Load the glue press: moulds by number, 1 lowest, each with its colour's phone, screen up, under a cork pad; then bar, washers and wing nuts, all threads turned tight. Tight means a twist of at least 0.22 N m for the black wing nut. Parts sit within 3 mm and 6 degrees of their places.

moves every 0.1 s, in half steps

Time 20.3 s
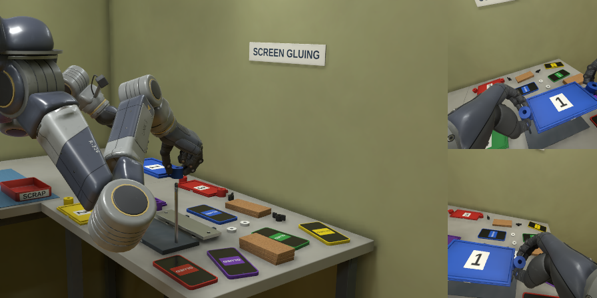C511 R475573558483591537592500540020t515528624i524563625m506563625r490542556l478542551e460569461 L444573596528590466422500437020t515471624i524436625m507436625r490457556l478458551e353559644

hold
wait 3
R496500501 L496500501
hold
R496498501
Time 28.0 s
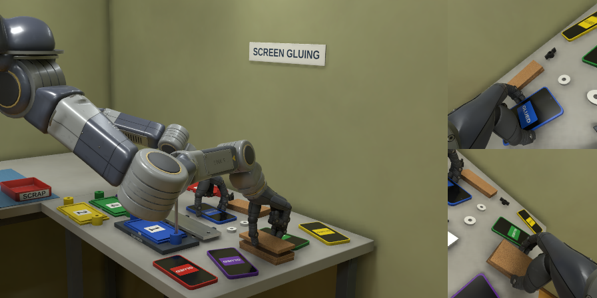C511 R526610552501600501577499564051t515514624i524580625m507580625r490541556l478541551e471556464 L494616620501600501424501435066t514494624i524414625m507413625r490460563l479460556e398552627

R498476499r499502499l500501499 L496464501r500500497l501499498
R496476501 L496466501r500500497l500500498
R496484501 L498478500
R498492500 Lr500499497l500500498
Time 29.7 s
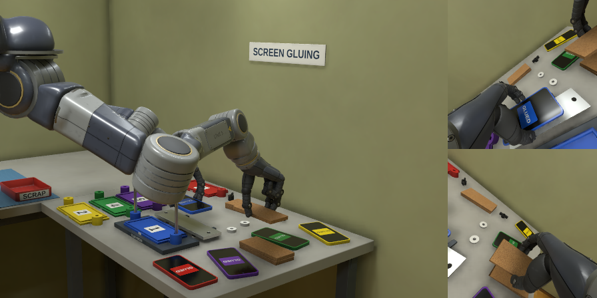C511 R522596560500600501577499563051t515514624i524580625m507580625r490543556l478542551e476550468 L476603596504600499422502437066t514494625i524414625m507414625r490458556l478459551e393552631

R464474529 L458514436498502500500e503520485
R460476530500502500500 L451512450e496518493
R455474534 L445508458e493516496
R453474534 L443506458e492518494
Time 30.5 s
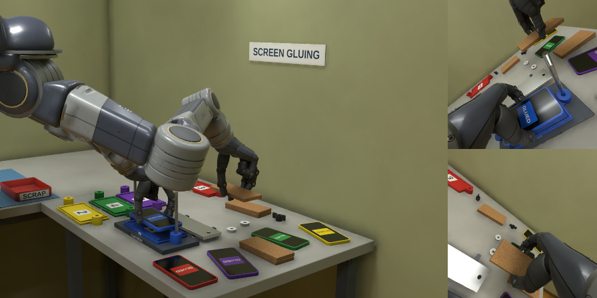C511 R509587571500600501578499562051t515514624i524580625m507580625r490543556l478542551e480547476 L459607578504600498421502438066t514494625i524414625m507414625r490458556l478459551e392558628

hold
hold
L496510499
L496524499498498500500t501491500i500505500m500504500r500499500
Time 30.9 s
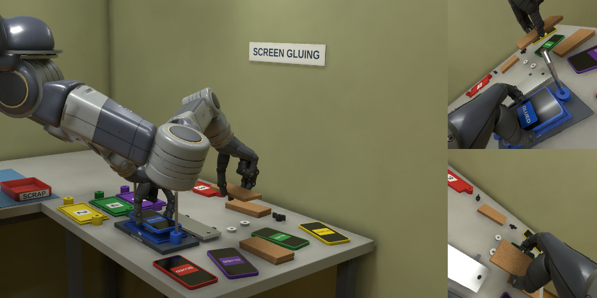C511 R509587571500600501578499562051t515514624i524580625m507580625r490543556l478542551e480547476 L459609578503600498422501438066t514494625i524414625m507414625r490458556l478459551e392559628

L496524501t500497500i500502500m500501500
L497514503t500501500i500499500m500499500r500501500
L498506500t500502500i500498500m500498500r500501500
L498504499t500504500i500495500m500496500
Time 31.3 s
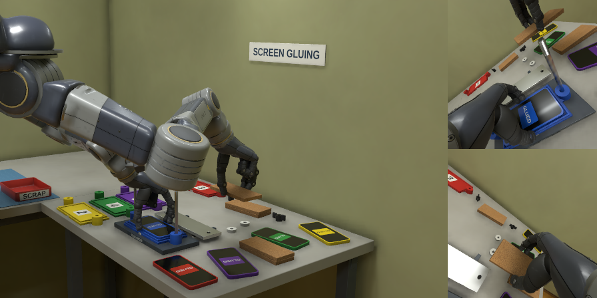C511 R509587571500600501578499562051t515514624i524580625m507580625r490543556l478542551e480547476 L459612578503600497422501437068t514496625i524413625m506413625r490458556l478458551e391561627

Lt500504500
Lt500501500m500496500
Li500498500m500496500r500500501l500500501
Lr500501502
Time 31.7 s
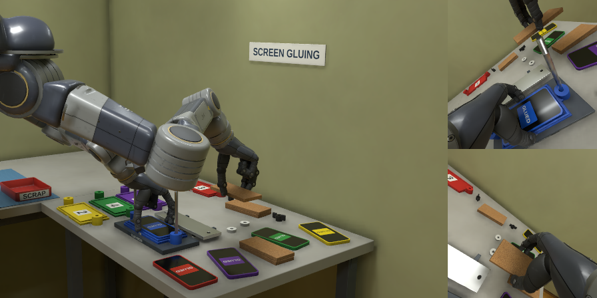C511 R509587571500600501578500562051t515514624i524580625m507580625r490543556l478542551e480547476 L459613578503600497422501437074t514498625i524409625m506409625r490458557l478459552e391561627

hold
Lr500500501l500501501
hold
Lt501500500r500500503l501502503
Lt501501500r500501504
Ll501502503
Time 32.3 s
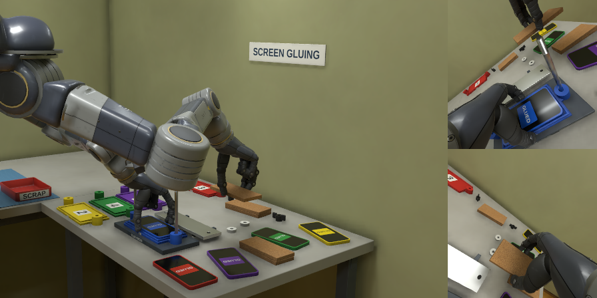C511 R509587571500600501578499562051t515514624i524580625m507580625r490543556l478542551e480547476 L459613578503600497422501437075t515498625i524408625m506408625r490459561l479461555e391561627

Ll501501502
R496498499 L496496501r500500502l500500502
R490500500t501510499i499496500m500495499 L496478501l500500502
R486502501t501509499m500496499 L497456503r500500502e509480510
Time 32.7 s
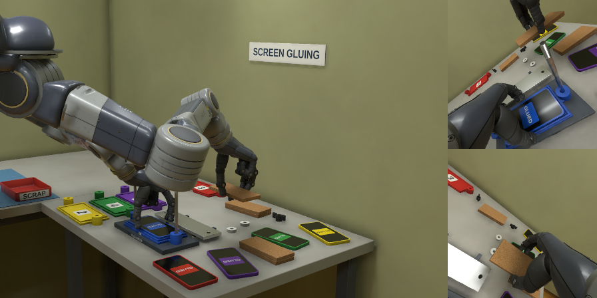C511 R508588571500600501578500562052t515513624i524580625m507580625r490543556l478542551e480548476 L459609578503600497422501437075t515498625i524408625m506408625r491460564l479461558e391560627

R482504502t501508499i499497500l500500501 L499432504498502499500r500500502l500500502e512470514
R478506503r500500501 L502416510498504499500e507466519
R472508505500502500500l501500501 L501410520498506499500r499500502e498464525
R468510506t500507500m500497500r500499501 L497414532495506497500e487464532
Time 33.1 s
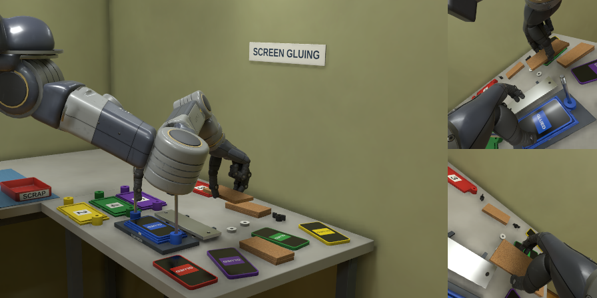C511 R503589572500600501579499562052t516513624i523581625m507580625r490543557l478542551e480549477 L459592581504600495420501440075t515498625i524408625m506408625r490460566l479461559e392553631

R462514511i500497500r500499501l501499501 L484430543495506497500
R454516515e500510516 L466450554495506497500
R444522522r500500501e501512522 L447472562495506497500
R439526527l500500501e499518531 L432490566495506497500
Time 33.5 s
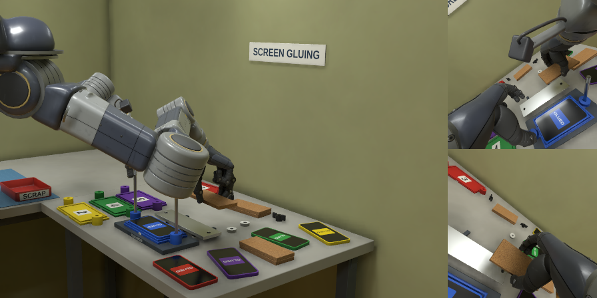C511 R493594576500600501579499562052t516513625i523581626m507581626r490542558l478541552e479552480 L451582593506599491417500444075t515498625i524408625m506408625r490460566l478461559e380550641

R436528532t500506499e497522540 L421506566498506499500
R436530532e496522542 L419516565498504499500
R437532530e494524543 L419524565496504499500
R439530527e493522541 L421528564498504499500
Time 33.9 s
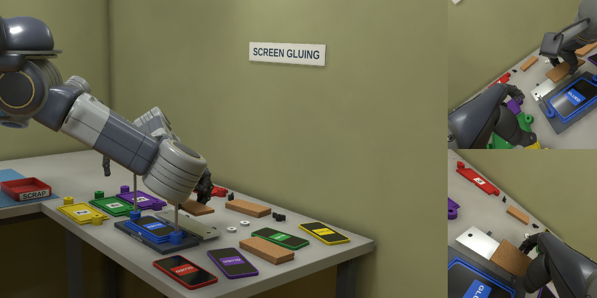C511 R479601583500600500579500562052t516513624i523581626m507581626r490542558l478541553e478557488 L434586607507599488415500447075t515498625i524408625m506408625r490460566l478461559e351553647

R442528522 L421530564498504499500e348498483
R446524515 L421530564498504499500e351488470
R455518501 L423528566496504499500e358480458
R462512487 L426528569496504499500e375468452
